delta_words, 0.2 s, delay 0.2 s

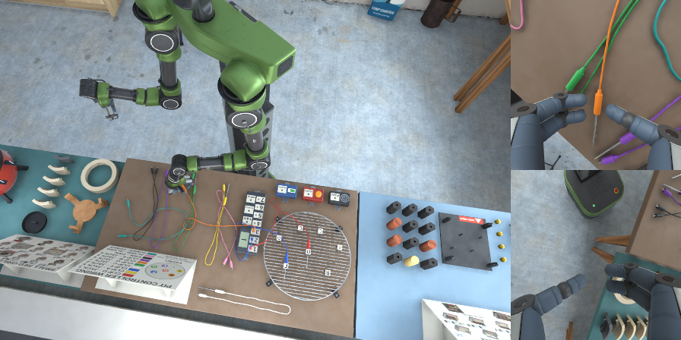R -708 1373 923, 16 97 -19, 24 -23 -94, 23, tips 0 -20 130, 12 20 131, -12 19 130. L -360 1509 580, 15 98 9, -83 17 -53, 23, tips 0 21 129, 12 -20 131, -12 -19 131. Base. Camera 2389, 0 91 41, 100 0 0

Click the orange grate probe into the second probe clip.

R right 0 open 1t500500500i500500500m500500500 L left 1 down 30 near 1 tipaway 0 close 1t500500500i500500500m500500499 B500500500
